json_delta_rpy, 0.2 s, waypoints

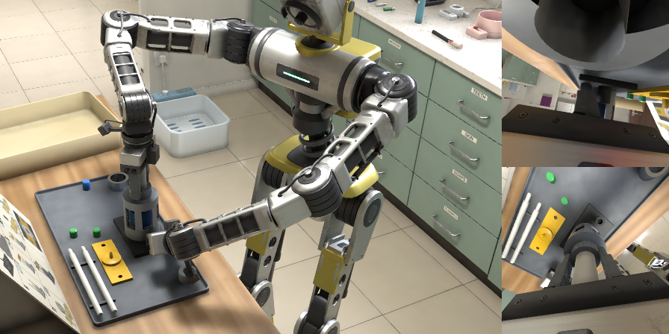R 430 -191 982, 0 0 -100, -88 -48 0, 49. L 425 -116 871, -41 -72 -56, 87 -50 1, 0. Camera 1332 833 1909, -66 -52 -54, -64 77 4

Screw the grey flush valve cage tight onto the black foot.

{"right": {"position": {"x": 1.0, "y": -0.2, "z": 0.1}, "rotation": {"roll": 0.0, "pitch": 0.0, "yaw": -0.5}, "grip": 0.56}, "left": {"position": {"x": -0.5, "y": 1.5, "z": -5.9}, "rotation": {"roll": 0.8, "pitch": -0.1, "yaw": 0.0}}}
